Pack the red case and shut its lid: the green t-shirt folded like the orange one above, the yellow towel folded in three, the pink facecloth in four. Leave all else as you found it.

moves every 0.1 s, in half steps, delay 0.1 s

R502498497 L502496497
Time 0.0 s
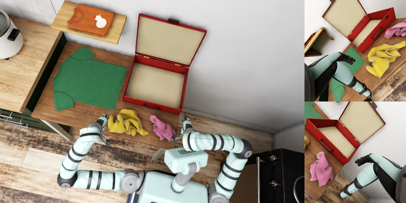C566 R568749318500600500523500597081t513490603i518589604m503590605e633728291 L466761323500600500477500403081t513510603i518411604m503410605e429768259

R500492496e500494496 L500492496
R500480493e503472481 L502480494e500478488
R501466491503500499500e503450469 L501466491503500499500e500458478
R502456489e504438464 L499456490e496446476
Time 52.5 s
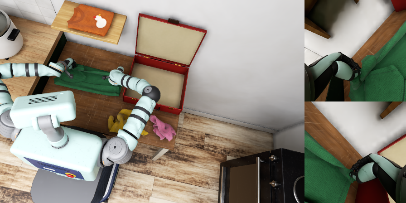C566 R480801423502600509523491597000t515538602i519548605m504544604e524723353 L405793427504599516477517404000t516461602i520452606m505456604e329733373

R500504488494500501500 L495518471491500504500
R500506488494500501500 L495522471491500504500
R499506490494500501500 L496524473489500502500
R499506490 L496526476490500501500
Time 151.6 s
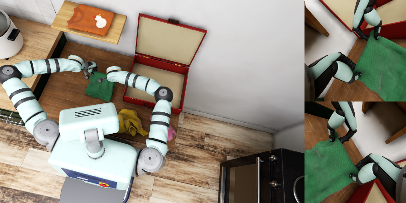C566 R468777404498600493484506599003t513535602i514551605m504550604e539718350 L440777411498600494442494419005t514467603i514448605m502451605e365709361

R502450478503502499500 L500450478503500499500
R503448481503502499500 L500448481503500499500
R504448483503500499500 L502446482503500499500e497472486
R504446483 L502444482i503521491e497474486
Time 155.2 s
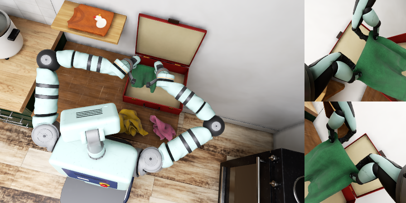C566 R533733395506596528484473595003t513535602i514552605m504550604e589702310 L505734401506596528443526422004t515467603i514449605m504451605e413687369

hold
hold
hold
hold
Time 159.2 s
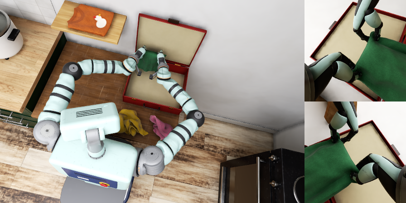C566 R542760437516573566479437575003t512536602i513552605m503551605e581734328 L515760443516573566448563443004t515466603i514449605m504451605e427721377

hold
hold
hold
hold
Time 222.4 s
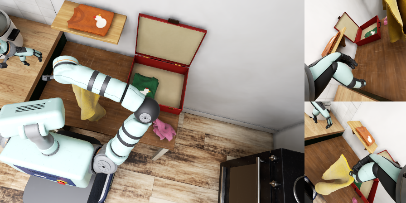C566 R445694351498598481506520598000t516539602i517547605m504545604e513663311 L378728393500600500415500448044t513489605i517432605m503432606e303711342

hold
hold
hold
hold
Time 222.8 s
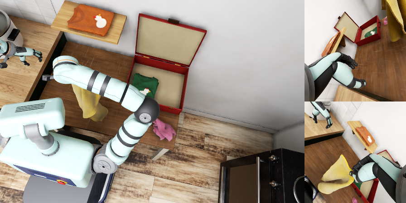C566 R445694351498598481506520598000t516539602i517547605m504545604e513663311 L378728393500600500415500448044t513489605i517432605m503432606e303711342

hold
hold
R502496501498498499500 L507488497495496497500
R503496507 L512480496493492493500m500501500
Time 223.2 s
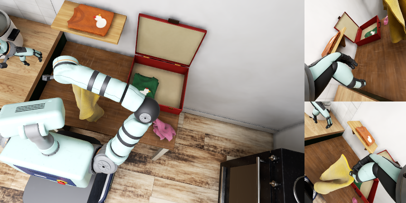C566 R445693351499598480506520598000t516539602i517547605m504545604e513663311 L378728393501600500415500447044t513489605i517432605m503432606e303711342

R504498509500500500500 L515478498491490492500
R505498508 L515478498491488492500
R505498508 L515478498491490492500t500499500i500501500
R503496507 L514478497489490491500m500501500
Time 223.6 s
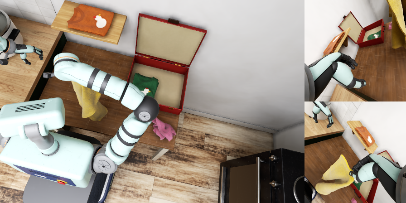C566 R446694354499598480506520598000t516539602i517547605m504545604e512664312 L382723393508599492420501440044t513489605i517432605m503433606e305711345

R502496508 L514478497490490489500
R502498508 L515478495492490490500
R503498507 L517478496491490492500
R505496508 L515480498491490492500
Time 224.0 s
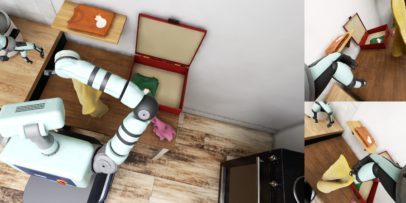C566 R446693356499598480506520598000t516539602i517547605m504545604e512664314 L385719392516598485425502434042t513488605i517433605m503433606e306710348

R505496508 L517480496491488492500
R505498508 L517480496492488490500
R504498509 L517480496492490490500
R502498508 L517480496489490491500m500501500
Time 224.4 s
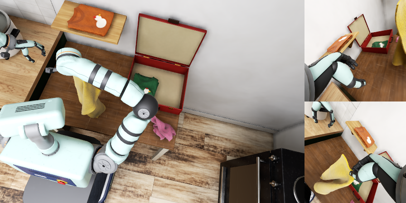C566 R446694359499598480506520598000t516539602i517547605m504545604e512665314 L388716392523595481430502428042t513488605i517433605m503433606e307710349

R502496508 L517480496489490491500t500499500i500501500
R505496508 L517480496492490490500t500499500
R505498508 L518480495492490490500
R503498507 L518482495491490492500
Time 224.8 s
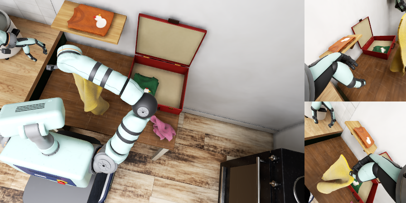C566 R446693361499598480506520598000t516539602i517547605m504545604e511665316 L392712392531592476436501423041t513488605i517434605m503434606e309709351

R502496508 L517482496491490492500t500499500i500501500
R504496509 L517482496492490490500
R504498509 L518482495493490489500
R505498508 L518480495494492487500
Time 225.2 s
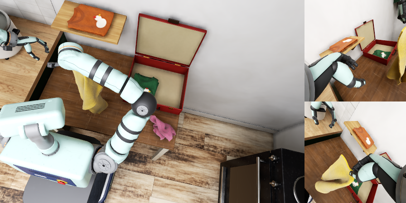C566 R447693364499598480506520598000t516539602i517547605m504545604e511666317 L395708391540587472443500418040t513487605i517434605m503434606e310709352

R505498508 L518482495494492487500
R505496508 L519482496494492487500m500501500
R504496509 L519482496494490487500t500499500
R504498509 L518484495494490487500
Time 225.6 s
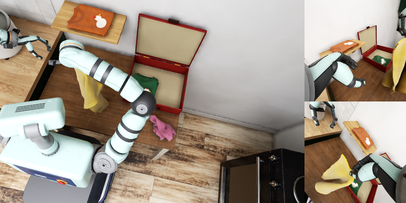C566 R447693367499598480506520598000t516539602i517547605m504545604e510667319 L400704391551581471449502414039t513487605i517435605m503435606e310709353

R502498508 L519484493494492487500
R502496508 L520484494494492487500
R505496508 L520484494494492487500i500501500
R505498508 L520484494496492488500
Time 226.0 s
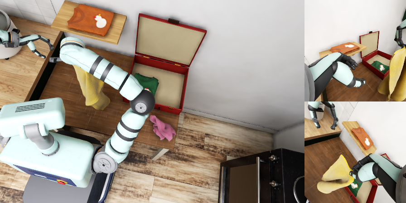C566 R448693369499598480506520598000t516539602i517547605m504545604e509667320 L404701390561574471455502411039t513486605i517435605m503435606e311709353

R504498509 L520484494496492488500
R504496509 L520484494494490487500t500499500m500501500
R504496509 L520484494494490487500
R505498508 L520484494494492487500
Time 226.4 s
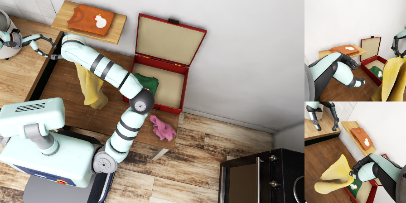C566 R448693372499598480506520598000t516539602i517547605m504545604e509668321 L408699390569567473461502408038t513486605i517435605m503436606e311708353

R505498508 L520484494494492487500
R504496509 L521484492494490487500
R504496509 L521484492494490487500i500501500
R504498509 L521486492494492487500
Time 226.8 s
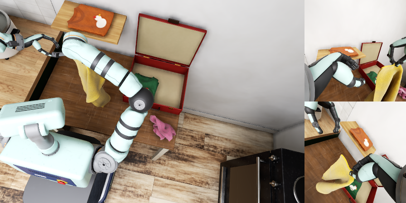C566 R448693375499598480506520598000t516539602i517547605m504545604e508669323 L413695389578558475468502405037t513485605i517436605m503436606e312708354

R504498509 L523486493494492487500
R504498509 L523486493496492488500t500499500m500501500
R504496509 L523486493496490488500
R503496507 L520486494494490487500
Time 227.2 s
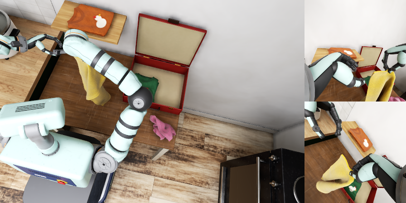C566 R449693378499598480506520598000t516539602i517547605m504545604e507670324 L418692388584549478475500403036t513485605i517436605m503437606e313707355

R503498502 L513490494
hold
hold
hold
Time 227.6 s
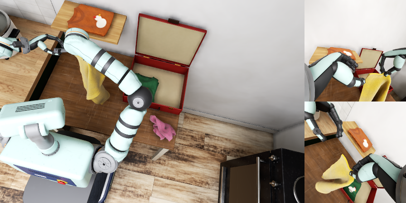C566 R449694379499598480506520598000t516539602i517547605m504545604e507670324 L420691388587546479477500403035t513485605i517436605m503437606e314707356

hold
hold
hold
hold
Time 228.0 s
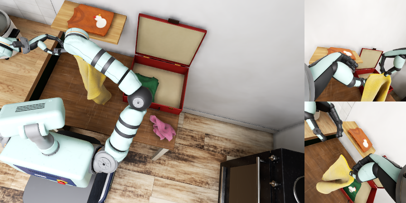C566 R449694379499598480506520598000t516539602i517547605m504545604e507670324 L420691388587546479477500403035t513485605i517436605m503437606e314707356

hold
hold
hold
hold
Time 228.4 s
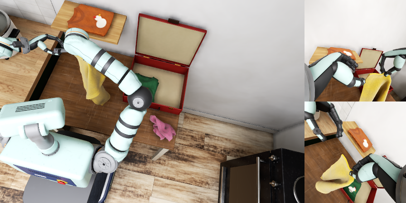C566 R449694379499598480506520598000t516539602i517547605m504545604e507670324 L420691388587546479477500403035t513485605i517436605m503437606e314707356

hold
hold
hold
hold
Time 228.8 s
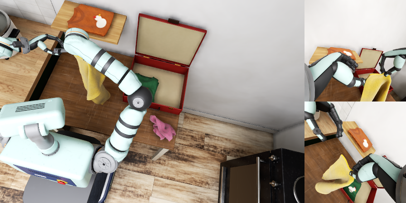C566 R449694379499598480506520598000t516539602i517547605m504545604e507670324 L420691388587546479477500403035t513485605i517436605m503437606e314707356

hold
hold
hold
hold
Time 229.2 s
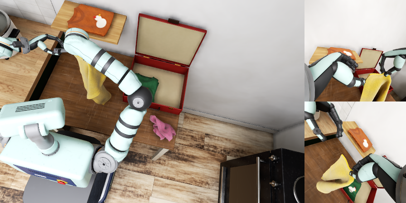C566 R449694379499598480506520598000t516539602i517547605m504545604e507670324 L420691388587546479477500403035t513485605i517436605m503437606e314707356

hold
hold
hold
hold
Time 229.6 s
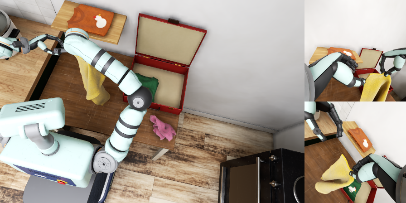C566 R449694379499598480506520598000t516539602i517547605m504545604e507670324 L420691388587546479477500403035t513485605i517436605m503437606e314707356

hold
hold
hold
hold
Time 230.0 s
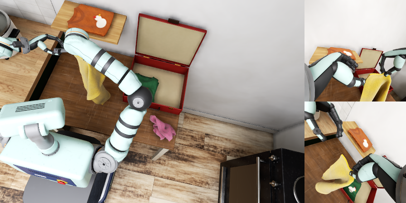C566 R449694379499598480506520598000t516539602i517547605m504545604e507670324 L420691388587546479477500403035t513485605i517436605m503437606e314707356

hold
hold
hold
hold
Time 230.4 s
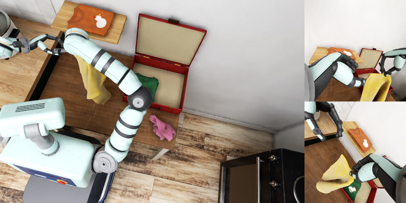C566 R449694379499598480506520598000t516539602i517547605m504545604e507670324 L420691388587546479477500403035t513485605i517436605m503437606e314707356

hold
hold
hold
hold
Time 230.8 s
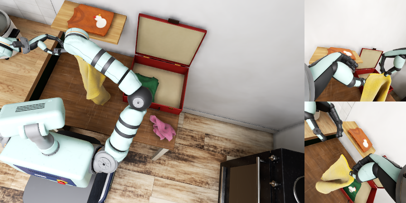C566 R449694379499598480506520598000t516539602i517547605m504545604e507670324 L420691388587546479477500403035t513485605i517436605m503437606e314707356

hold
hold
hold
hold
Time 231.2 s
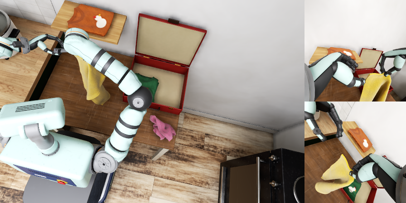C566 R449694379499598480506520598000t516539602i517547605m504545604e507670324 L420691388587546479477500403035t513485605i517436605m503437606e314707356

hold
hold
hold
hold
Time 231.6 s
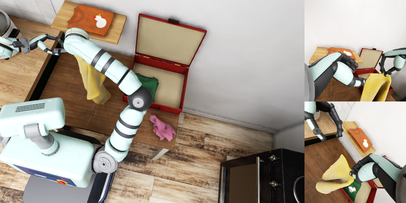C566 R449694379499598480506520598000t516539602i517547605m504545604e507670324 L420691388587546479477500403035t513485605i517436605m503437606e314707356

L505498496i500501500
L516504494t500499500
L527510491t500498500i500502500m500501500
L533512490501500498500t500495499i500503499m500502499
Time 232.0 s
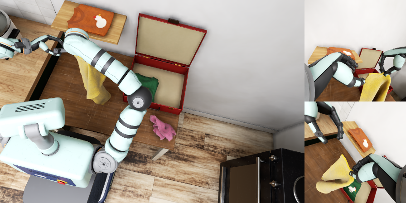C566 R449694379499598480506520598000t516539602i517547605m504545604e507670324 L422692388587546479477500403035t513484605i517437605m503437606e315707357

R502496497 L534512491t500498500i500502500m500502500
L534512491t500494499i500504499m500503499
L533512490t500499500i500501500m500502500
L531512492t500496500i500502500
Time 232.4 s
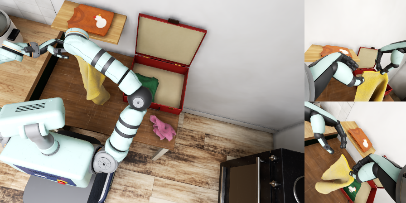C566 R449693379499598480506520598000t516539602i517547605m504545604e507670324 L430696386587545480477500403027t513480604i517441605m503440605e320708362

L531512492t500491498i500505499m500503499
L533512490t499500500i500499500m500501500
L531510492t500503501i501500501
L520506494
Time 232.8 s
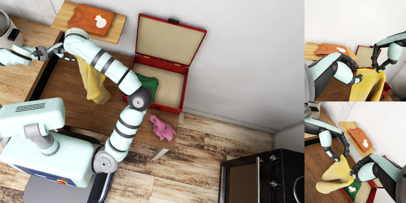C566 R449693379499598480506520598000t516539602i517547605m504545604e507670324 L437699385587545480477500403023t513477604i517442605m503442605e325708366

Lt500503501
Lt500501500
Lt500496500i500504500m500502501
Lt500494500i500507500m500504501
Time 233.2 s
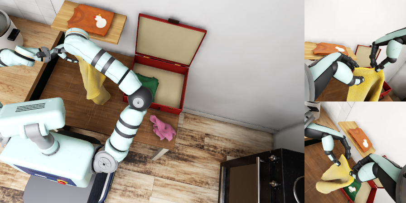C566 R449693378499598480506520598000t516539602i517547605m504545604e507670324 L438700385587545480477500403025t513480605i518442606m503441605e326708367

Lm500505500
Lt500495500i500507500m500506500
Lt500495500i500507500m500506500
Lt500495500i500507500m500506500
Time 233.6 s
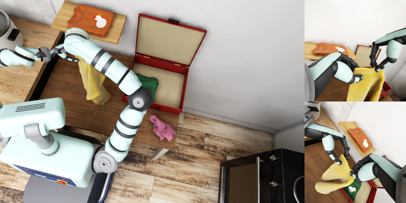C566 R449693379499598480506520598000t516539602i517547605m504545604e507670324 L438700385587545480477500403013t513474605i518449606m503447606e326708367

Lt500495500i500507500m500506500
Lt500495500i500507499m500506500
Lt500494500i499507498m500506500
Lt500493499i499507497m500506499
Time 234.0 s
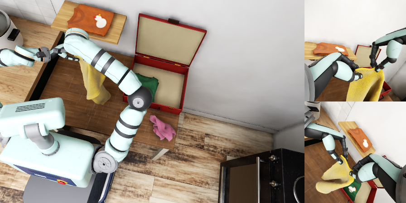C566 R449693378499598480506520598000t516539602i517547605m504545604e507670324 L438700385587545480477500403003t513470605i519455606m503454606e326708367

Lt500496499i499504499m500507499
Lt500495498i499503499m500505499
Lt501483494i499511496m501505497
Lt503471488i498518492m501507495
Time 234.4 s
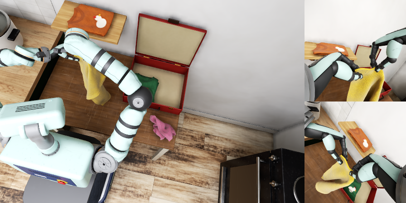C566 R449693379499598480506520598000t516539602i517547605m504545604e507670324 L438700385587545480477500403001t513471606i518456606m503459606e326708367

Lt504462481i497522488m501509493
hold
hold
Lt504465482
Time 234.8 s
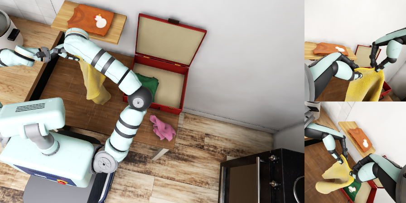C566 R449693379499598480506520598000t516539602i517547605m504545604e507670324 L438700385587545480477500403000t513469605i519455606m503459605e326708367

hold
hold
hold
hold
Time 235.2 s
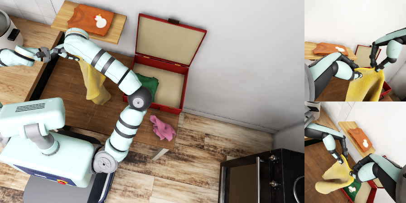C566 R449693379499598480506520598000t516539602i517547605m504545604e507670324 L438700385587545480477500403000t513468605i519455606m503458605e326708367

hold
hold
hold
hold
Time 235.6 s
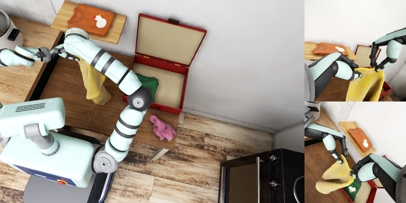C566 R449693379499598480506520598000t516539602i517547605m504545604e507670324 L438700385587545480477500403000t513468605i519455606m503458605e326708367

hold
hold
hold
hold
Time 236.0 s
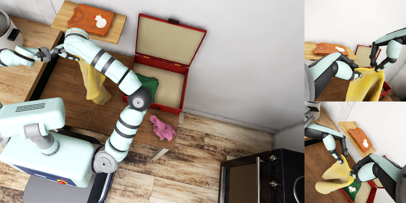C566 R449693379499598480506520598000t516539602i517547605m504545604e507670324 L438700385587545480477500403000t513468605i519455606m503458605e326708367

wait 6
Rt501522488 L499498497500502500500
Rt500517491i500484492m500495497
Rt498501499i500496498m500503500
Rt497483502i502510500m500512501 L502496497
Rt497480502i503512500m500514501
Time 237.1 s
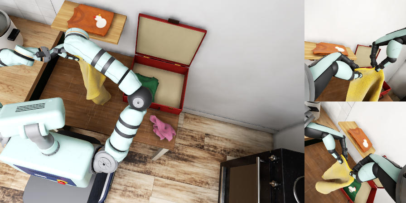C566 R449693379499598480506520598000t516539602i515549605m503547604e507670324 L437700385587545479476500403000t513468605i519455606m503458605e325709367

Rt497479502i503511500m500513501
Rt499489501i501506500m500506501
Rt500497500m500501500
Rt500501500i499499500m500499500
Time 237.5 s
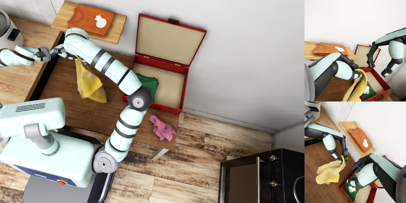C566 R449693379499598480506520598029t513518604i518560605m503560605e507670324 L437700385587545479476500403000t513468605i519455606m503458605e326709367

Rt500499500i499501500m500501500
hold
R502494497t500497500i500503500m500503500
R512474496501500506500t500497500i500503500m500503500
